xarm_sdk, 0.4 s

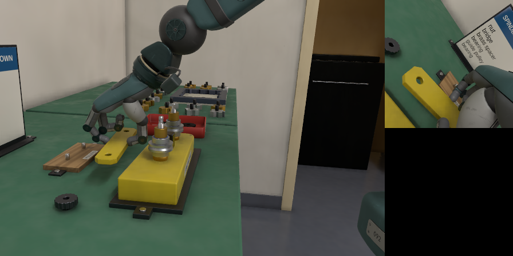R 545 -233 53, -4 -17 -99, 97 -23 0, 19, tips 17 23 107, 17 69 108, 6 44 67. Camera 521 344 245, -19 -95 -26, -98 18 4
arm.set_servo_cartesian([544.9, -232.7, 52.8, 179.9, 9.8, 76.5])
arm.set_gripper_position(165)
arm.move_thumb(17.0, 22.7, 107.0)
arm.move_index(17.1, 69.0, 108.1)
arm.move_middle(6.0, 43.7, 67.4)

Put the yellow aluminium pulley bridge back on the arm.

arm.set_servo_cartesian([484.1, -236.1, 122.6, 180.2, 9.6, 73.1])
arm.set_gripper_position(34)
arm.move_thumb(17.1, 32.2, 103.1)
arm.move_index(19.1, 57.4, 103.1)
arm.move_middle(6.8, 44.2, 63.5)
